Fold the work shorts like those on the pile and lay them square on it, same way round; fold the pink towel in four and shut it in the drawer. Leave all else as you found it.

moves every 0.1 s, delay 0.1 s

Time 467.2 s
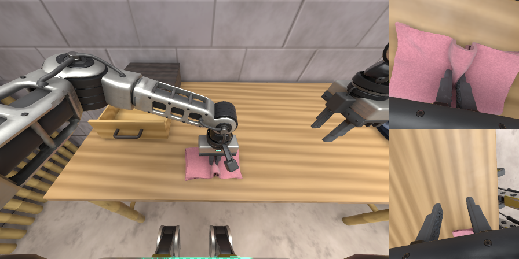C548 R589570309500600499500499400040e628522249 L517607307500600500400500501009e448530309 E500548

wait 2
L500496500
L500489500
L500484500
L499481500
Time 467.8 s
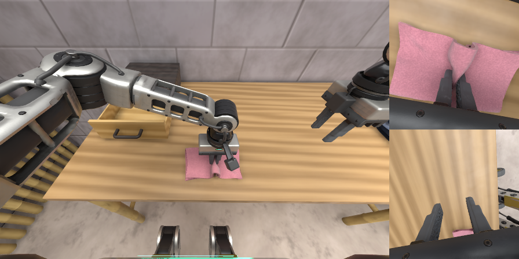C548 R589570309500600499500499400040e628522249 L517605306500600500400500501009e448529309 E500548

L500479500
L500478500
L500475501
L499472501
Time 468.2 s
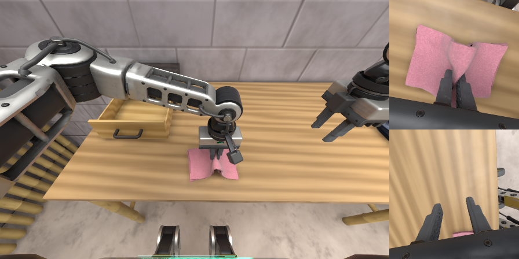C548 R589570309500600499500499400040e628522249 L517596306500600500400500501008e447525309 E500548

L499469503
L498468504
L498469505
L498473506
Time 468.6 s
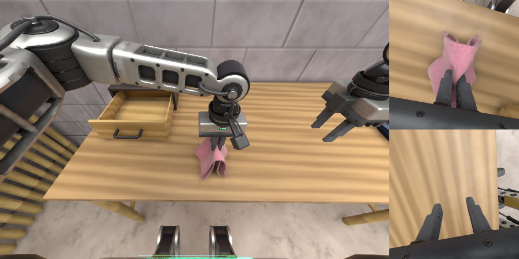C548 R589570309500600499500499400040e628522249 L517583308500600500400500500008e445518308 E500548

L497478508
L495481510
L493482513
L492482517
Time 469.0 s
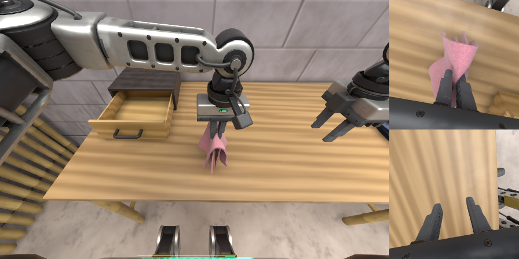C548 R589570309500600499500499400040e628522249 L515573311500600500400500501008e443514307 E500548

L489484521
L487485525
L485486528
L484487530500501500500
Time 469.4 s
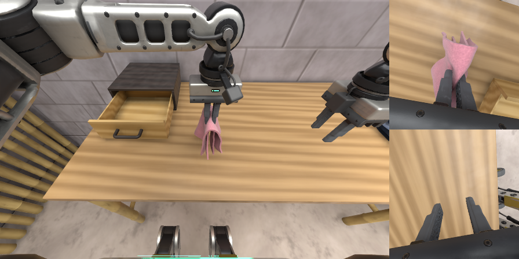C548 R589570309500600499500499400040e628522249 L511566320500600500400500500008e440511307 E500548

L483489533
L482491536
L480494538
L480496537
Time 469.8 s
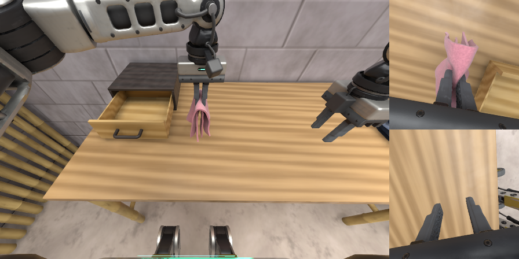C548 R589570309500600499500499400040e628522249 L504561334500600499400500501008e437511306 E500548

L487498524
hold
L500500500
hold
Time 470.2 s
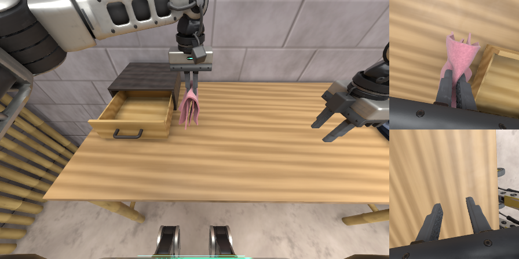C548 R589570309500600499500499400040e628522249 L498560344500600499400500501008e437511306 E500548

hold
hold
hold
hold
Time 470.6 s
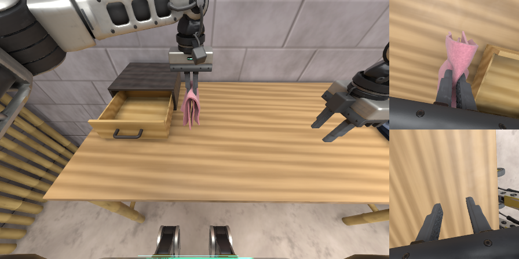C548 R589570309500600499500499400040e628522249 L498560344500600500400500501008e437511306 E500548

hold
hold
hold
hold
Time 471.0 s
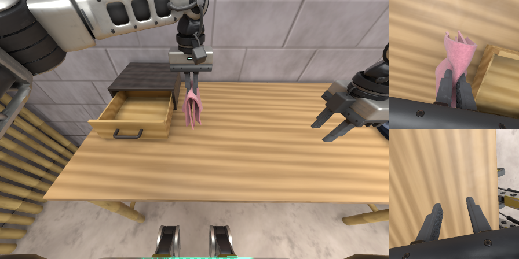C548 R589570309500600499500499400040e628522249 L498560344500600500400500501008e437511306 E500548

hold
hold
hold
hold
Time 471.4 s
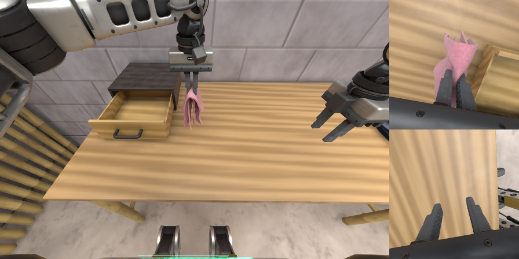C548 R589570309500600499500499400040e628522249 L498560344500600500400500501008e437511306 E500548

hold
hold
hold
hold
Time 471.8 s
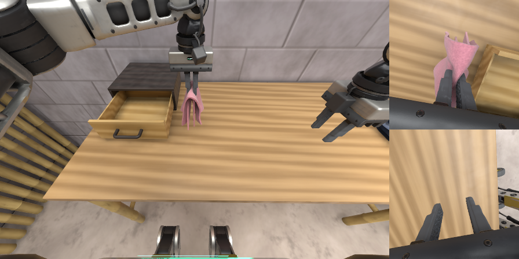C548 R589570309500600499500499400040e628522249 L498560344500600500400500501008e437511306 E500548

hold
hold
hold
hold
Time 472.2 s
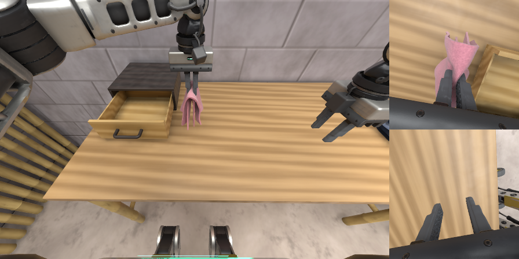C548 R589570309500600499500499400040e628522249 L498560344500600500400500501008e437511306 E500548

hold
hold
hold
hold
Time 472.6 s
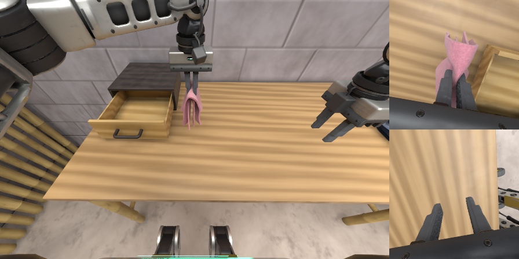C548 R589570309500600499500499400040e628522249 L498560344500600500400500501008e437511306 E500548

hold
hold
hold
hold
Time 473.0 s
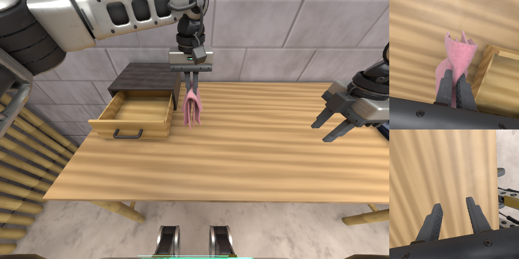C548 R589570309500600499500499400040e628522249 L498560344500600500400500501008e437511306 E500548

L497500509
L493500518
L490501521
L488502520
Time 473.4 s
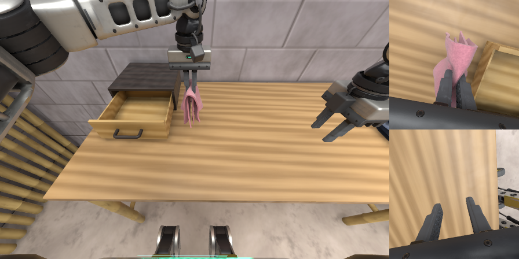C548 R589570309500600499500499400040e628522249 L497560347500600500400500501008e438512307 E500548

L486502517
L485502514
L483502511
L482502508
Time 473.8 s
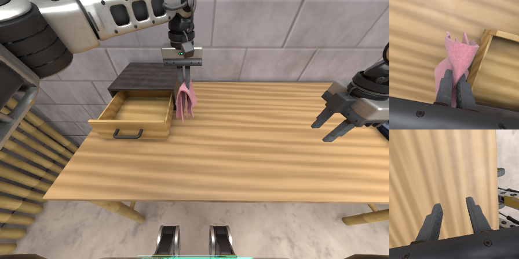C548 R589570309500600499500499400040e628522249 L492561355500600500400500501008e438513307 E500548

L479504505501500499500
L476506503501500498500
L473508502500500497500
L472509502499500497500
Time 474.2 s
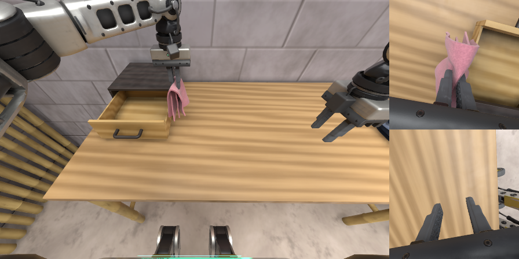C548 R589570309500600499500499400040e628522249 L483563357502600501400502502008e431514306 E500548

L473511503499500497500
L474512503500500497500
L477512502500500496500
L479512501500500496500
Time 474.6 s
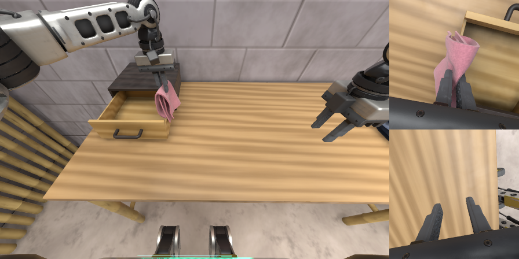C548 R589570309500600499500499400040e628522249 L471567359506600500400506502008e421518304 E500548

L481513501500500496500
L481514500500500496500
L482514500500500495500
L483514500500500495500
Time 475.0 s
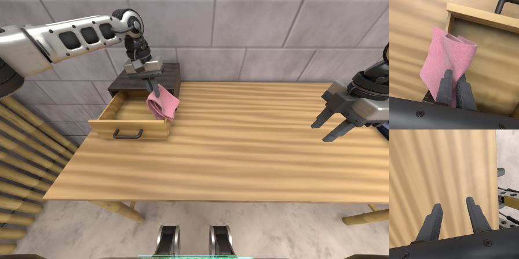C548 R589570309500600499500499400040e628522249 L462573359512599500401512502008e413522301 E500548

L485514500500500496500
L485514499500500496500
L486513500500500496500
L486513500500500496500
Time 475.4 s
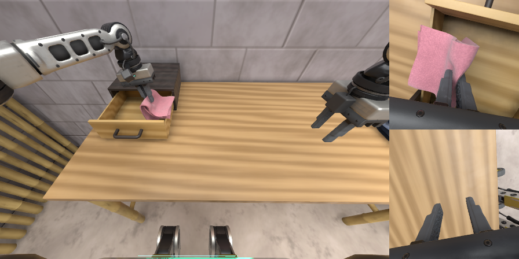C548 R589570309500600499500499400040e628522249 L456579359518598500402518502008e406526299 E500548

L487513500500500496500
L487512500500500496500
L488511500500499496500
L489512500500499496500
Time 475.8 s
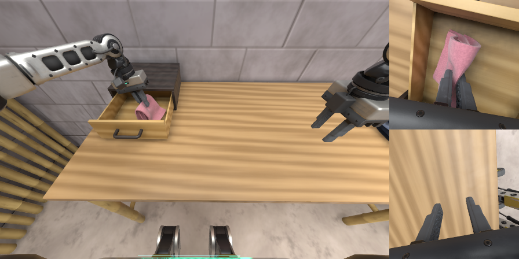C548 R589570309500600499500499400040e628522249 L450584359524597500403524502008e402529296 E500548

L488512500500500496500
L488511500500500496500
L488510501500500497500
L488511500500500498500
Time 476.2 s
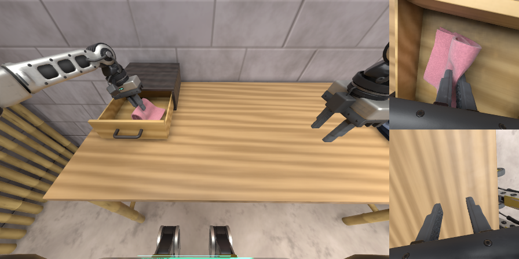C548 R589570309500600499500499400040e628522249 L445589359529596500404529502008e399532294 E500548

L488511500500500498500
L488510500500500498500
L489509500500500498500
L489509500500500498500
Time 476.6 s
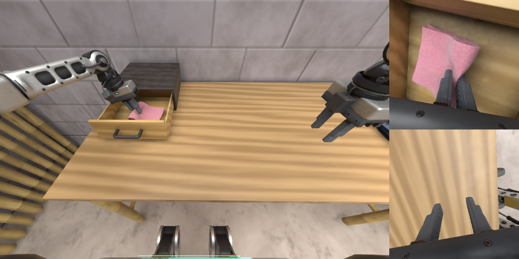C548 R589570309500600499500499400040e628522249 L440594359532595500405532502008e397535292 E500548

L489509500500500498500
L489508500500500498500
L493505500
hold
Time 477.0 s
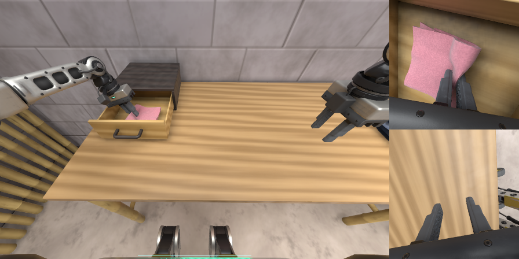C548 R589570309500600499500499400040e628522249 L435597359534594500406534502008e396537291 E500548

hold
hold
L500500500500500500510
L500500500500500500508
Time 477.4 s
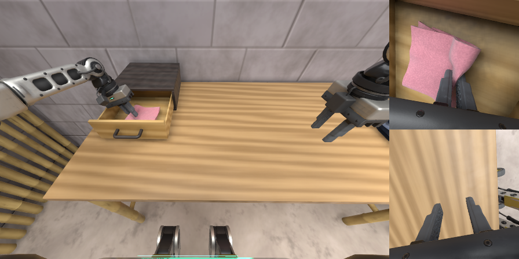C548 R589570309500600499500499400040e628522249 L434598359534594500406534502008e396537291 E500548

hold
hold
hold
hold
L499500500499500500516
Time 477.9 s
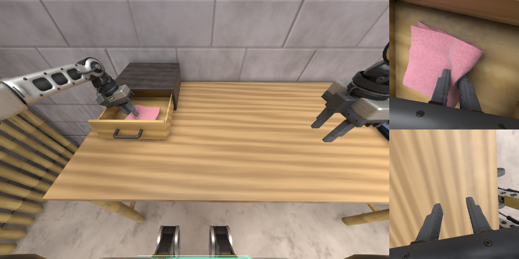C548 R589570309500600499500499400040e628522249 L434598359534594500406534502017e396537291 E500548

L499499500
L498498500500500500519
L496498500
L494497500500500501519
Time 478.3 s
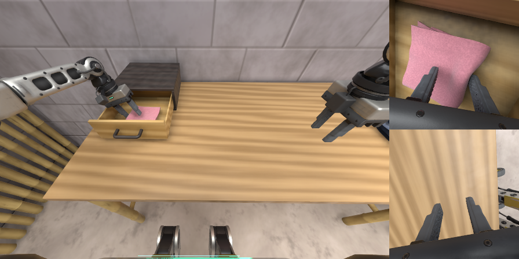C548 R589570309500600499500499400040e628522249 L434597359534594499406534502052e396537291 E500548

L494496500
L494495501500500502500
L494494501500500503500
L495492500500500503500
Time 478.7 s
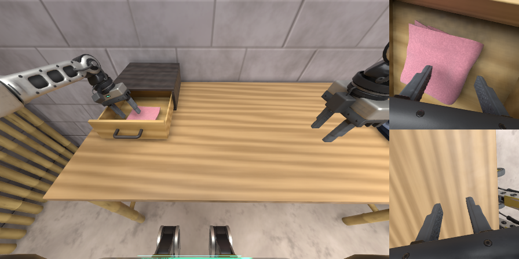C548 R589570309500600499500499400040e628522249 L431596360532595499405532502071e395536290 E500548

L496490500500500503500
L496488500500500503500e499488500
L497487500500500503500e500489501
L499485499500500504497
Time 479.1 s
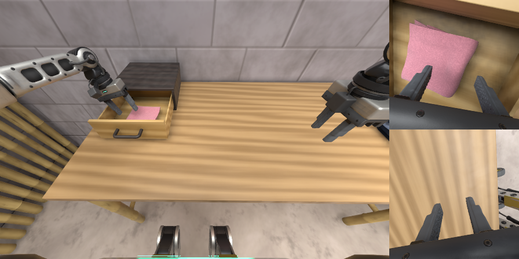C548 R589569309500600499500499400040e628522249 L429591360528596499404528502071e395532291 E500548

L501484499500500506500
L503483498500500508495
L506480497500500508500
L508477497500500508496
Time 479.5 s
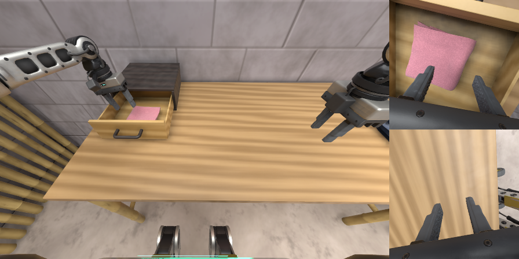C548 R589570309500600499500499400040e628522249 L430584359519598500402519502065e395529291 E500548

L511475496500500508500
L509480496500500506500
L505490498
hold
